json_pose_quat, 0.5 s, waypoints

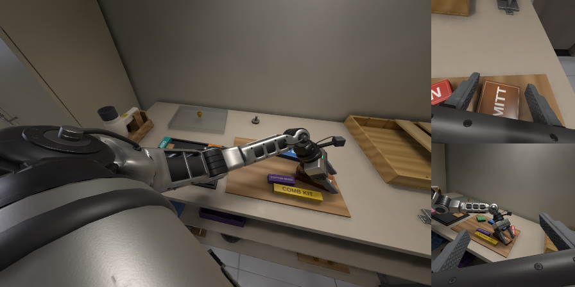R 283 -287 330, 60 80 -7, 74 -52 43, 110. L 568 -65 39, 19 -77 -61, -97 -24 0, 73. Base. Head 42 44. Camera 101 55 473, 54 48 -69, 67 -74 0
{"right": {"position": [0.283, -0.287, 0.330], "rotation": [0.162, -0.567, -0.462, -0.662], "gripper": 0.110}, "left": {"position": [0.568, -0.065, 0.039], "rotation": [0.271, 0.708, -0.552, 0.346], "gripper": 0.073}, "base": [0.000, 0.000, 0.000], "head": [0.732, 0.767]}

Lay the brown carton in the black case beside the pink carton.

{"left": {"position": [0.568, -0.064, 0.036], "rotation": [0.271, 0.709, -0.551, 0.347], "gripper": 0.056}, "head": [0.730, 0.767]}
